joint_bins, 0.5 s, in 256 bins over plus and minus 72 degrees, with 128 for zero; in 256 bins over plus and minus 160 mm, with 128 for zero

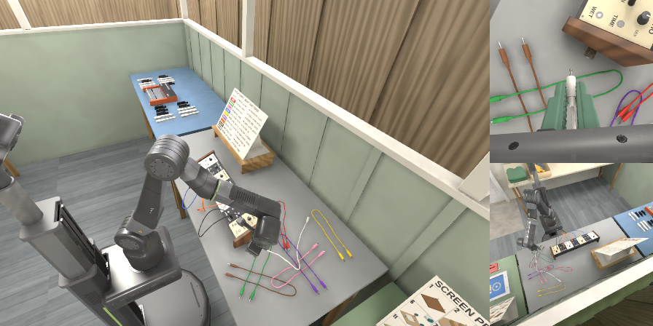R joints 33 34 81 20 76 16, 449 -237 160, 4 38 -93, 82 52 25, 10. Torso joints 461. Base. Camera 164 -660 1012, 37 66 -65, 88 -47 2

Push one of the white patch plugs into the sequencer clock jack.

134 107 138 96 138 84 0 128 128 128 128
